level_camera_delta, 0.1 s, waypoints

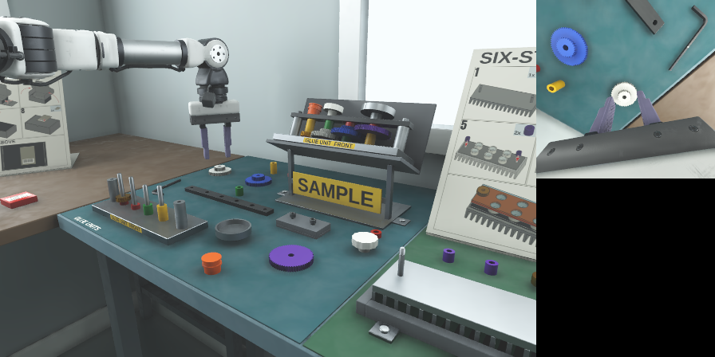R -130 215 894, -1 100 -1, -97 -1 -25, 39. Base. Camera 269, -1 30 95, 100 4 0

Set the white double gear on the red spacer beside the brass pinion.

R500504504501500500500 B500500500
